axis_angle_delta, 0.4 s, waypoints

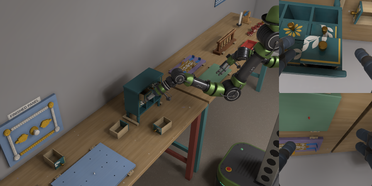R 426 -35 158, 54 25 -80, -29 95 10, 95, tips 0 -57 145, 12 55 147, -12 56 147. L 585 614 244, 64 -3 -76, 3 100 -2, 95, tips 0 56 145, 12 -55 147, -12 -55 147. Base. Camera -263 1788 1375, 49 -62 -61, -79 -61 -2

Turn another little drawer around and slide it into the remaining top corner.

right position: 0.0 0.0 0.0; gripper: 9.6; thumb: 0.0 0.0 0.0; index: 0.0 0.0 0.0; middle: 0.0 0.1 0.0
left position: -3.1 4.6 -1.3; rotation: 0.99 0.14 -0.03 1.2; gripper: 9.6; thumb: 0.0 0.1 0.0; index: 0.0 -0.1 0.0; middle: 0.0 -0.1 0.0
base: 0.0 0.0 0.0
